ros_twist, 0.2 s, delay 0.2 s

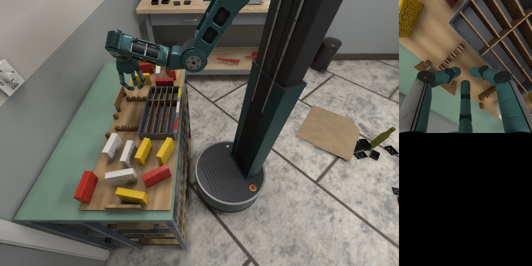R 463 -241 980, -1 -3 -100, 12 99 -3, 20, tips 0 -19 152, 16 9 152, -16 9 152. Base. Camera 444 517 1505, -22 -58 -78, -93 37 -1

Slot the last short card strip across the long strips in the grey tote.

twist: {linear: {x: 0.147, y: -0.087, z: 0.002}, angular: {x: 0.02, y: 0.01, z: 0.39}}
gripper: {position: 0.021}
thumb: {thumb_x: 0.000, thumb_y: 0.000, thumb_z: 0.000}
index: {index_x: 0.000, index_y: 0.000, index_z: 0.000}
middle: {middle_x: 0.000, middle_y: 0.000, middle_z: 0.000}
cmd_vel: {linear: {x: 0.000, y: 0.000}, angular: {z: 0.00}}
